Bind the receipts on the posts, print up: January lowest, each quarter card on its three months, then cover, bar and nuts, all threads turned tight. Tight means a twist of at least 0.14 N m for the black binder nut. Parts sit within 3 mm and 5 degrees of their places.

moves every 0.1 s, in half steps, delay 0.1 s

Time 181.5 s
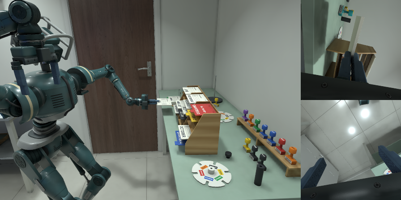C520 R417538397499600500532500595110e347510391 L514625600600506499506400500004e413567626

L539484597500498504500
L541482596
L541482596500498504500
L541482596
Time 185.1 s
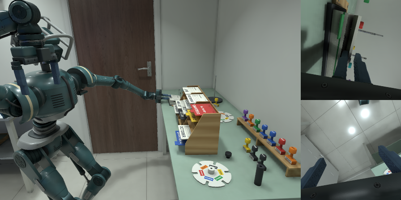C520 R417538397499600500532500595110e347510391 L539635648599512500512401500014e432588613

L470494498
L456488489
L452482473500500500503
L471472448501502497500
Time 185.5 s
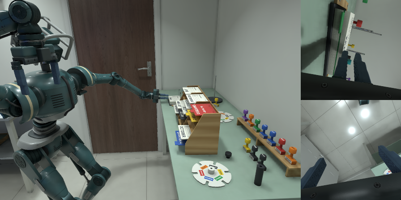C520 R417538397499600500532500595110e347510391 L532633647599512501512401500014e426582618

L497464425
L514460409500502496500
L519458402
L520458400500502496500
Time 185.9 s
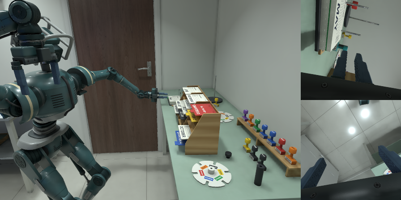C520 R417538397499600500532500595110e347510391 L531626630600510500510400500017e419573623

L518456400500502496500
L518456400500502496500
L518456400
L519456402500502496500
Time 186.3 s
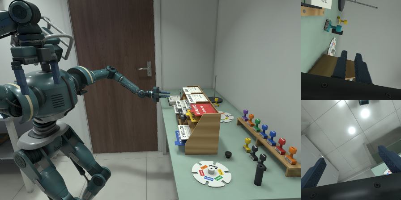C520 R417538397499600500532500595110e347510391 L534617609600507499507400500017e418571624

L519456402500502496500
L519458402500502496500
L519458402502502495500
L519456402
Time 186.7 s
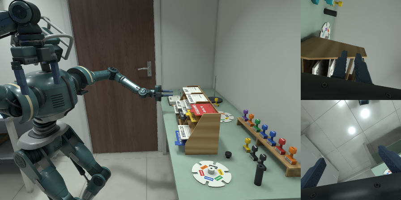C520 R417538397499600500532500595110e347510391 L538607587600504498504400501017e422573622

L519456402501500497500e542516476
L518458405500500496500e546514472
L516462413500502496500
L511472434
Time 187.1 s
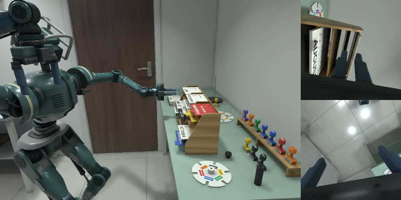C520 R417538397499600500532500595110e347510391 L542598567600501498501400500017e431577616

L507480458
L503490480
hold
hold
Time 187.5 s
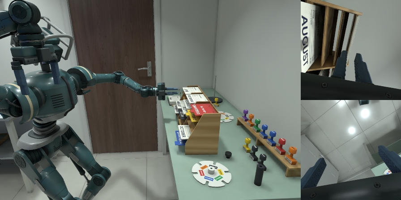C520 R417538397499600500532500595110e347510391 L543595559600501497501400500017e436579612

L516500501499500498500
L534500500
L547500500
L552500500
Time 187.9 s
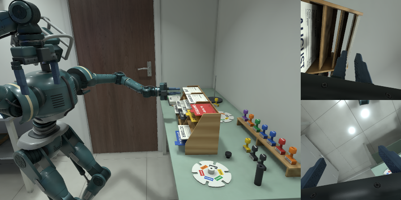C520 R417538397499600500532500595110e347510391 L547595559600500497500400501017e438580611

L547500500
L536500499
L519500502
hold
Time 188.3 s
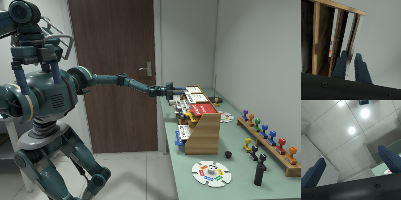C520 R417538397499600500532500595110e347510391 L557595558600500497500400501017e443582605

L500500500
L500500500502500499483
hold
L500500500500500500500
hold
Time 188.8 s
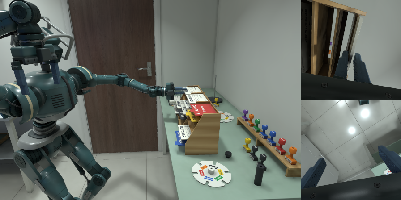C520 R417538397499600500532500595110e347510391 L557595558600499497499400500008e443582605

hold
hold
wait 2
L487498500
L467496501
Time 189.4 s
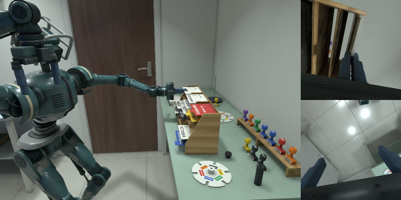C520 R417538397499600500532500595110e347510391 L557595558600500497500400500004e443582605

L439494500
L417496500
L403496501
L399496505
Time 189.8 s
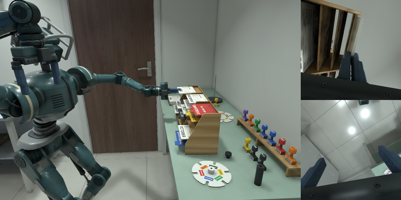C520 R417538397499600500532500595110e347510391 L545594559600500497500400500004e437580612

L406500522500500500500
L420508541
L451516566501500502500
L479522585500500504500
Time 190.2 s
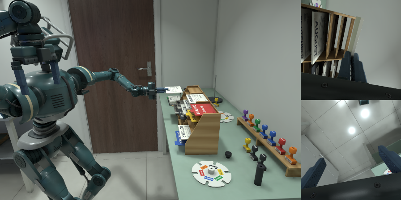C520 R417538397499600500532500595110e347510391 L525594564600500497500400500004e424573621

L501526598500498504500
L512528602500498504500
L517526602
L518528604500498504500
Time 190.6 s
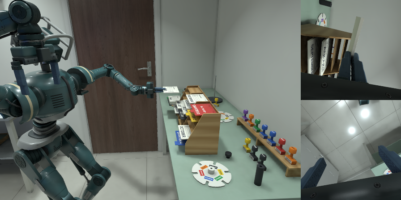C520 R417538397499600500532500595110e347510391 L524599584600503498503400500004e414566625

L518528604500498504500
L517526602500498504500
L516528600500498504500
L516526600500498504500
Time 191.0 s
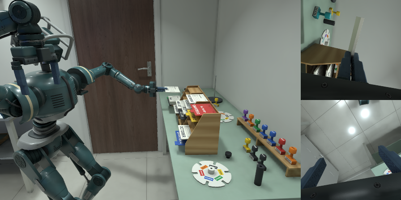C520 R417538397499600500532500595110e347510391 L528605606600506499506400500004e412564626

L517526602
L517528602499498503500
L516528600500498504500
L515526598500498504500
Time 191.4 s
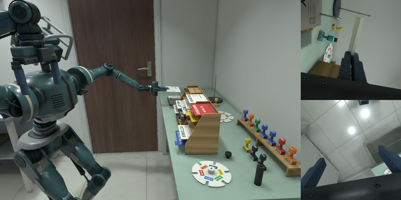C520 R417538397499600500532500595110e347510391 L532611627600509499509400500004e414566625

L517524588500498504500
L519524571499498503500
L520520544
L521516518e534522482
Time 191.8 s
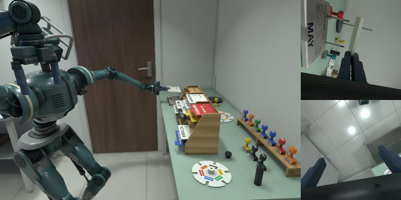C520 R417538397499600500532500595110e347510391 L537617647599512500512401500004e422575621

L514508506
L505500502
hold
hold
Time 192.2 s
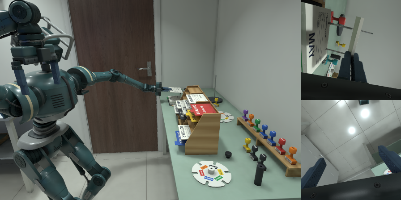C520 R417538397499600500532500595110e347510391 L539619648599512501512401500004e425576620

hold
L498500501
L496502502
L498506501
L500510500
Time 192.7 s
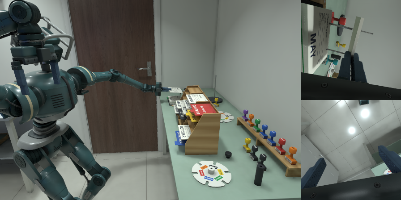C520 R417538397499600500532500595110e347510391 L539619649599512501512401500004e425576620

L499510498
L499506498
hold
L500500500
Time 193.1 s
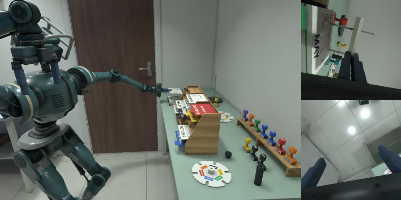C520 R417538397499600500532500595110e347510391 L539621649599512501512401500004e425577619

hold
L500502500
L500514500
L500528500
L500542500
L500548500
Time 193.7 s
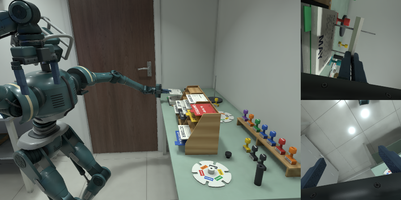C520 R417538397499600500532500595110e347510391 L539624649599512501512401500004e427579618

L500546500
L500536500500498500510
L500518500
hold
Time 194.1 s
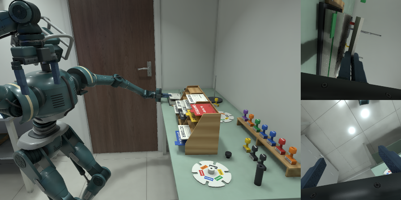C520 R417538397499600500532500595110e347510391 L539633649599511501512401500005e431586614

L500500500
hold
hold
L484498499
L469496496
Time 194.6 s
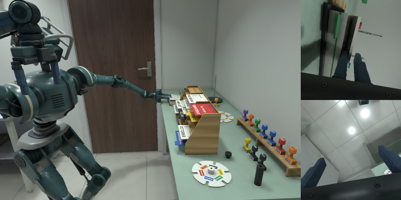C520 R417538397499600500532500595110e347510391 L539634648599511501511401500014e431587614

L453490488
L450488469
L467484441500502500500
L491482412499502498500
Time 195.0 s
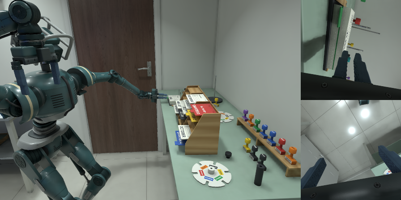C520 R417538397499600500532500595110e347510391 L529632644599512502512401500014e422578621

L505482396
L509480392501502497500
L509480392
L511480391501502497500
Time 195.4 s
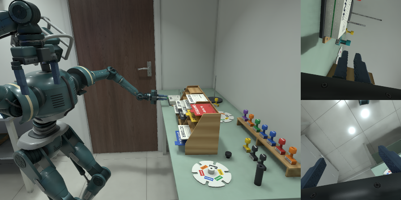C520 R417538397499600500532500595110e347510391 L529628622599510501510401500014e418572623

L510480389501502497500
L508480390500502496500
L509482392
L509482392
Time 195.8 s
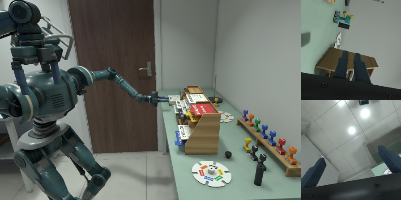C520 R417538397499600500532500595110e347510391 L530624599600508500508400500014e420573623

L509480392501500497500
L509480392
L509482392501502497500e542528472
L509480392e544526468
